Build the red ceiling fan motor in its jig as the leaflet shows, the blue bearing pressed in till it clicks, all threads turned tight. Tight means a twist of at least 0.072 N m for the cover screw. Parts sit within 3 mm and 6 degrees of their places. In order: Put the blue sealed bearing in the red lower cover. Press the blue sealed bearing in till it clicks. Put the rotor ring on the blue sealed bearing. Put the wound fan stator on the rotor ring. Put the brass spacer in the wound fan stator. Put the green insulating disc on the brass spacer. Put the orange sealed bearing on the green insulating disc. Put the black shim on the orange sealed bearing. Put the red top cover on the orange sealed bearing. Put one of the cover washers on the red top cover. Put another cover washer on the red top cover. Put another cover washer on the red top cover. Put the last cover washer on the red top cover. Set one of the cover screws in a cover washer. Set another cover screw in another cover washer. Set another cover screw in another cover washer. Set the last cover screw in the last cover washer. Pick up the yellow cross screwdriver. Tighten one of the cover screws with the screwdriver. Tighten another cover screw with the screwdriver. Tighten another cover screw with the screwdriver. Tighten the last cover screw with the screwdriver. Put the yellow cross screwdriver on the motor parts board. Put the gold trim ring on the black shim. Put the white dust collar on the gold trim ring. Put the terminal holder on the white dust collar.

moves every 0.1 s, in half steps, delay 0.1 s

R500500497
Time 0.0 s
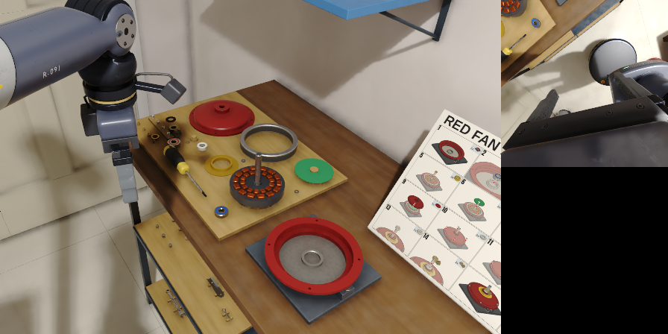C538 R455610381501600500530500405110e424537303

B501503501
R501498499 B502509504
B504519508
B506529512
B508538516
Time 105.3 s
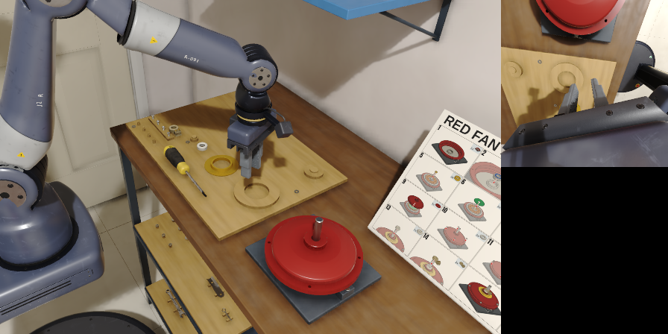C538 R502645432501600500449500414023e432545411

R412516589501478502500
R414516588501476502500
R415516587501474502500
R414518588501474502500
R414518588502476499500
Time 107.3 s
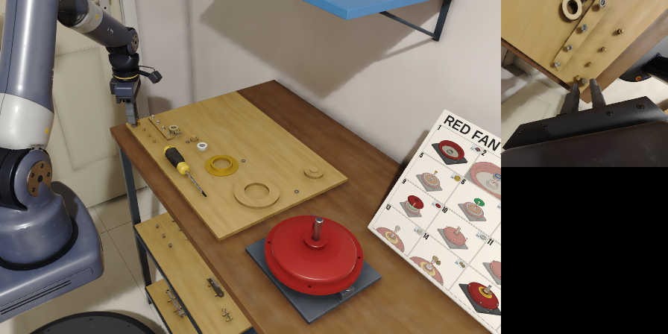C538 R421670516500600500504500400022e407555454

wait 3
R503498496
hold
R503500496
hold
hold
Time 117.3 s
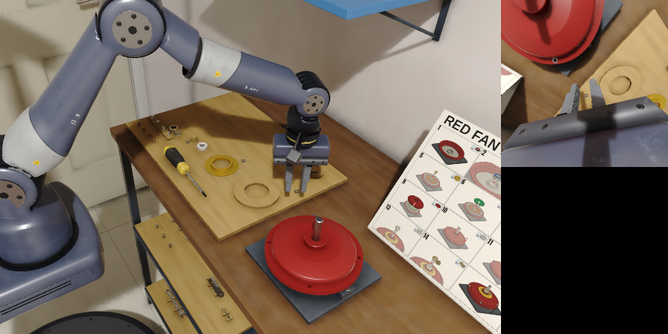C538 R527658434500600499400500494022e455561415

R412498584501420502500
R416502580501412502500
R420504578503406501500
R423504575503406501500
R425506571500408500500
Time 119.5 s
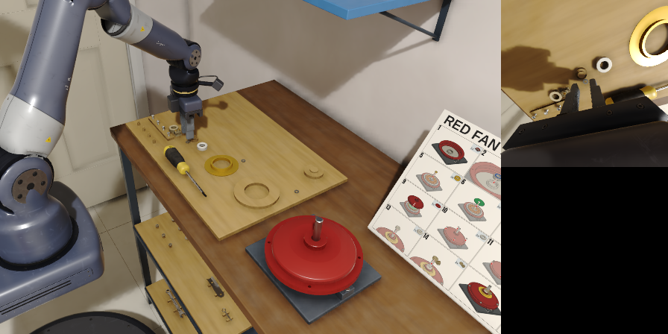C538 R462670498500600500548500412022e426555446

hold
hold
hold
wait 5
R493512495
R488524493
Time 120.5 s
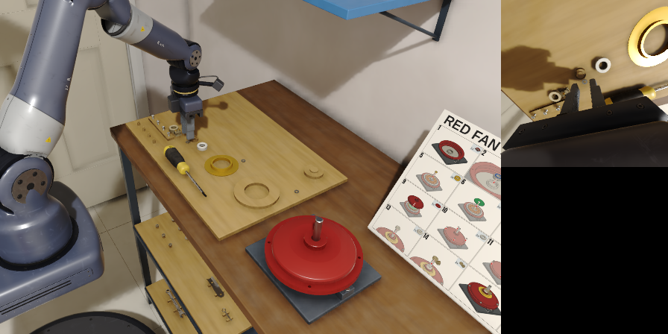C538 R462670498500600500548500412022e426555446

R490526494
R496522495
R498512496
hold
hold
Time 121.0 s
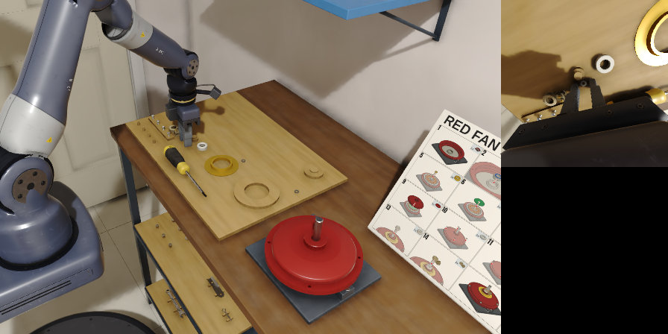C538 R460676497500600500548500412022e427557448

R499500498500500500497
hold
R499500498500500500497
hold
R499500498502500499497
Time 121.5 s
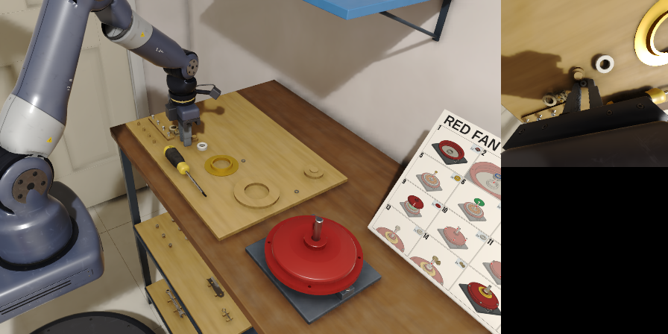C538 R460676497500600500548500412016e427557448

hold
R499500498500500500497
hold
R499500498500500500497
hold
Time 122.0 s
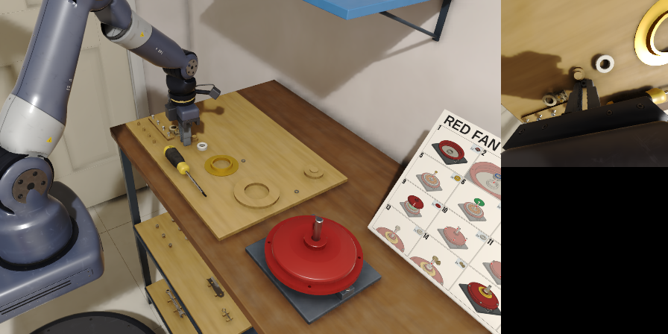C538 R460676497500600500548500412010e427557448

hold
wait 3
R502482495
R508462485501502502500
R525448455501506502500
R542446425500510500500
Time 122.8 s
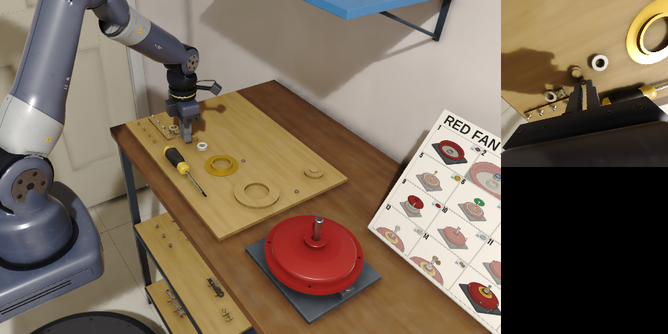C538 R461671495500600500547500412010e426555446

R552456404500514500500
R558468395500518500500
R561478391500524500500
R559484392499528498500
R559490392497530499500
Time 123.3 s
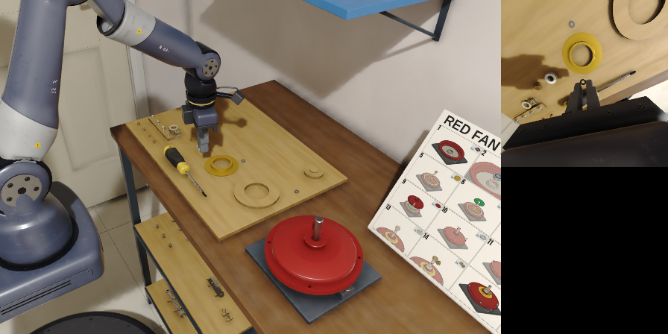C538 R476661468500600501531501405010e427547429

R561492391498532501500
R561494391500532500500
R563496390499534498500
R563498390497532499500
R561500391497528499500
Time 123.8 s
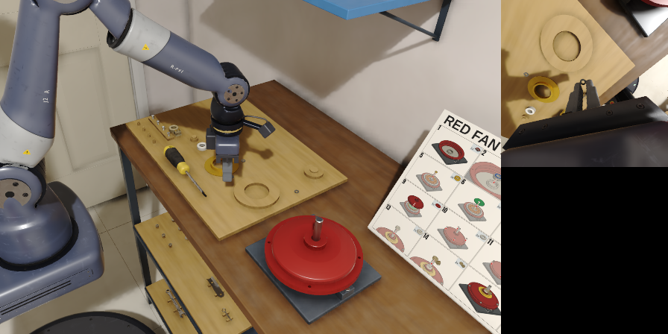C538 R493660438500600501501501400010e432546416

R563502390499522498500
R562504393500518500500
R561504395500516500500
R557504402497512499500
R542504425497506499500
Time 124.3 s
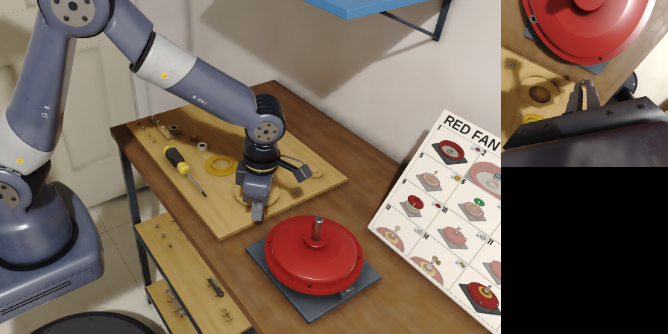C538 R511660406500600501481500402010e444551403

R527502449
R515502475
R504500494
hold
R498498501
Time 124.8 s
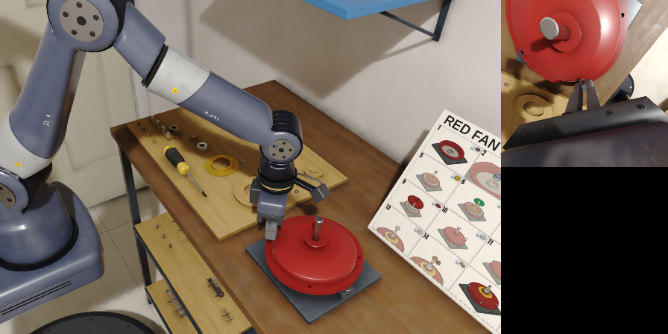C538 R515661400500600500480500402010e446553401

hold
hold
R498500501
hold
R498500501
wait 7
R488512503
R480524505
R484530503
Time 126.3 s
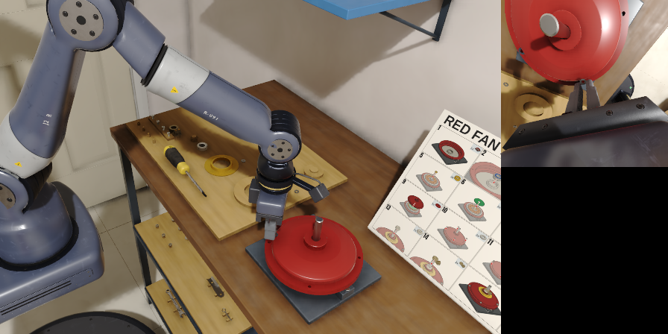C538 R514662400500600500480500402010e446553401

R493528499
R499518498
hold
hold
R498502501500500500508
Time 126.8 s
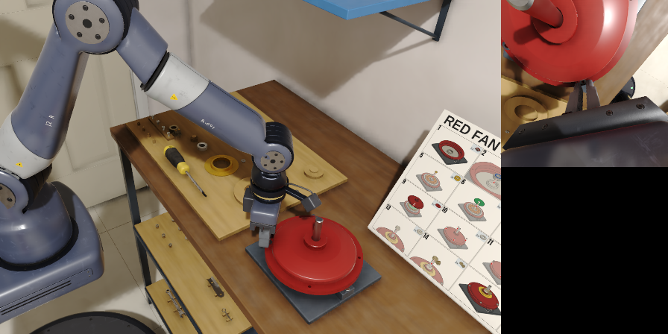C538 R512668400500600500480500402010e448554401

hold
hold
R498502496
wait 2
R498480496
R498460501500496500500
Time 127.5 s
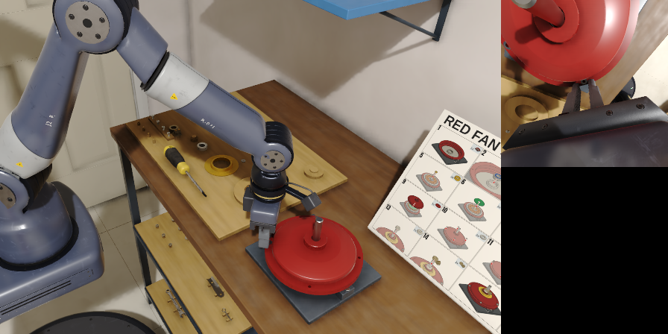C538 R512667401500600500480500402018e447553401

R495450527502478499500
R489456556500456500504
R486470578500430500500
R485488585500412500500
R485498580500404500500
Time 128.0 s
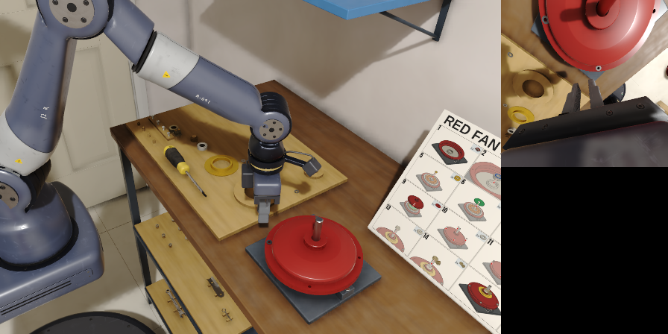C538 R510657411500600500512500401018e441550405

R487502570500404500500
R487504562502402499500
R488504554503402501500
R490504549500404500500
R492506548500404500500
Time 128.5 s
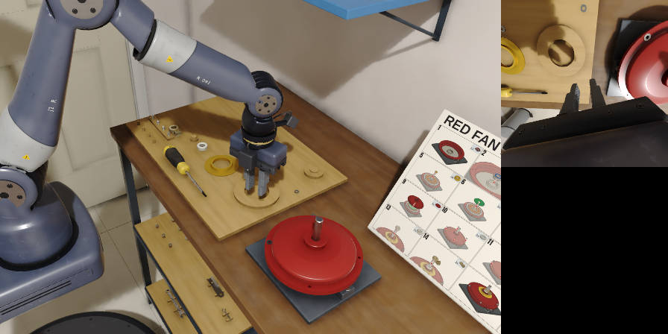C538 R507658431500600500590500457022e440550414

R490506549502402499500
R491506546502404499500
R491508546500404500500
R490510549500402500500
R490510554502404499500
